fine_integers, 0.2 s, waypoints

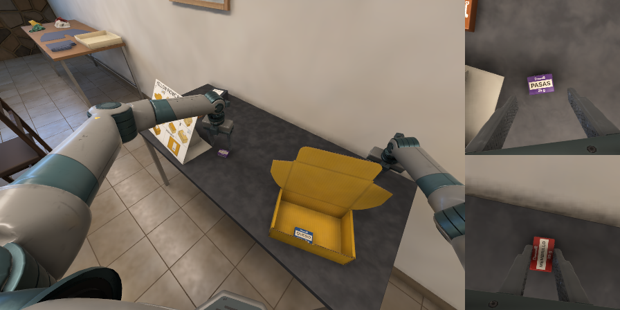R 847 -492 21, 38 -18 -91, -42 -91 0, 35. L 760 245 88, 16 -2 -99, -12 -99 1, 85. Base. Head 15 46. Camera 135 20 708, 67 18 -72, 26 -97 0
84706,-49162,2086,29089,-6457,6469,3501,75995,24508,8806,31112,-1874,2491,8463,0,0,0,2626,8029

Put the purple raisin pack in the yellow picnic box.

84147,-49041,5158,29075,-6435,6431,30,77381,24473,8459,31126,-1846,2728,8463,8,2,-1,2603,8027
